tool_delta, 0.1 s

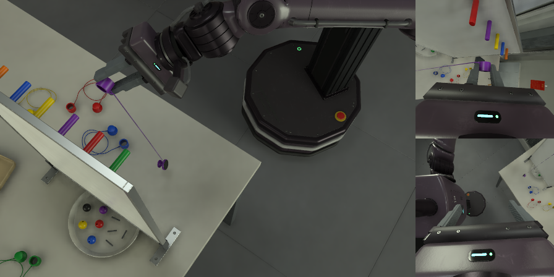R 136 462 801, 20 90 -38, -91 2 -42, 110. L -171 638 367, -85 50 -13, -52 -81 28, 25. Camera 1168, 0 93 38, 100 0 0

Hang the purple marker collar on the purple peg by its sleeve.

R500500500500500500500 L512501522499499506475
